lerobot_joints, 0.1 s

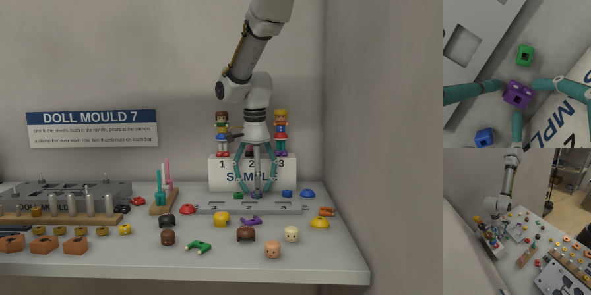R joints 44 79 -86 88 77 -45 28, 404 -628 18, 8 -3 -100, 97 -22 9, 47, tips 0 -30 200, 26 15 199, -26 15 200. Torso joints 531. Base. Camera -541 -339 344, 96 -20 -20, -21 -98 -3
{"j1.pos": 44.3, "j2.pos": 78.8, "j3.pos": -86.1, "j4.pos": 87.8, "j5.pos": 77.2, "j6.pos": -44.5, "j7.pos": 27.7, "grip.pos": 27, "thumb_x.pos": 0.0, "thumb_y.pos": -30.0, "thumb_z.pos": 199.6, "index_x.pos": 25.5, "index_y.pos": 14.6, "index_z.pos": 199.5, "middle_x.pos": -26.2, "middle_y.pos": 14.9, "middle_z.pos": 199.7, "t1.pos": 530.7, "forward.pos": 0.0, "left.pos": 0.0, "turn_left.pos": 0.0}

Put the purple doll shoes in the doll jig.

{"j1.pos": 43.9, "j2.pos": 78.3, "j3.pos": -86.2, "j4.pos": 87.1, "j5.pos": 77.1, "j6.pos": -44.0, "j7.pos": 27.6, "grip.pos": 27, "thumb_x.pos": 0.0, "thumb_y.pos": -29.5, "thumb_z.pos": 199.8, "index_x.pos": 25.6, "index_y.pos": 14.7, "index_z.pos": 199.4, "middle_x.pos": -26.2, "middle_y.pos": 15.1, "middle_z.pos": 199.6, "t1.pos": 530.8, "forward.pos": 0.1, "left.pos": 0.1, "turn_left.pos": 0.0}
